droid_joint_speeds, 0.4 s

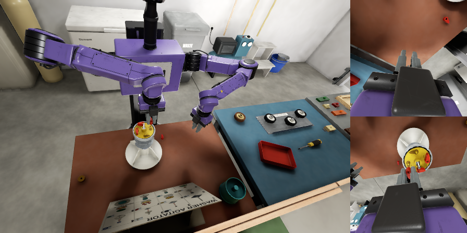R joints 136 29 68 110 -23 -97 99, 403 -58 297, 0 0 -100, -1 -100 0, 14. L joints 110 58 75 125 -48 -104 33, 405 183 183, 0 0 -100, -91 -42 -1, 17. Torso joints 662. Base. Camera 816 -153 829, -59 29 -75, 28 95 15

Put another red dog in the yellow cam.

[-0.05, 0.00, -0.03, 0.05, -0.10, 0.09, 0.00, 0.88, 0.01, 0.01, 0.00, 0.01, 0.01, 0.00, 0.00, 0.82, -0.002, 0.000, 0.000, 0.000]
